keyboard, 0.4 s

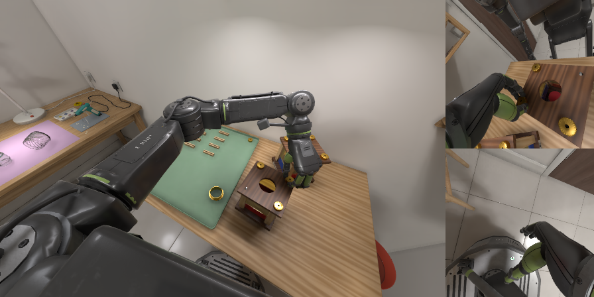R 266 979 -258, -37 77 52, 51 64 -57, 96, tips 15 -12 123, 21 106 124, 4 106 125, -13 107 122, -28 104 102. L 209 408 242, 0 100 0, -28 0 96, 15, tips 19 -33 124, 24 -62 125, 6 -64 125, -10 -43 56, -22 -42 51. Base. Head 19 48. Camera 1424, 0 74 67, 100 0 0

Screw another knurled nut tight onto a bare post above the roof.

L> thumb 4 31 13 index 3 -17 6 middle 0 -19 8
